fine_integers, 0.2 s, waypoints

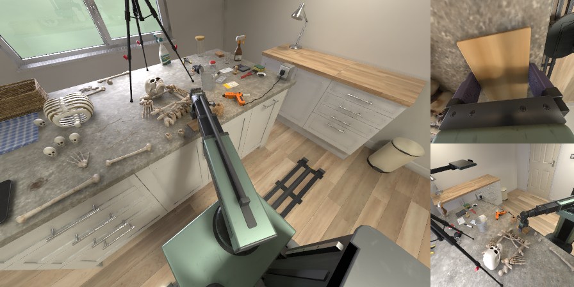R 609 -232 926, 0 0 -100, -100 0 0, 89. Base. Camera 15 121 1516, 51 -41 -76, -63 -78 0
60875,-23227,92604,-22206,22209,34,8943,0,0,0

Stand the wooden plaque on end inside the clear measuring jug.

60625,-23218,92604,-21518,22877,34,8400,0,0,0
